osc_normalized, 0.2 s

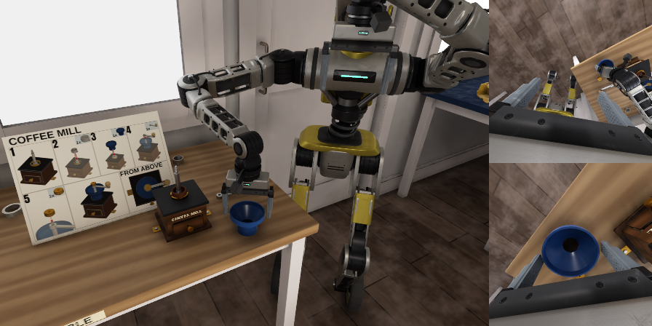R 405 -250 67, 0 0 -100, 13 -99 0, 110. L 403 -26 441, 0 0 -100, 0 -100 0, 110. Base. Camera 1094 -90 637, -84 -20 -50, -24 97 0

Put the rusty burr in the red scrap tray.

[0.005, -0.042, 0.224, -0.014, -0.025, -0.149, -0.99, 0.000, 0.000, 0.000, 0.000, 0.000, 0.000, -1.00, 0.000, 0.000, 0.000]
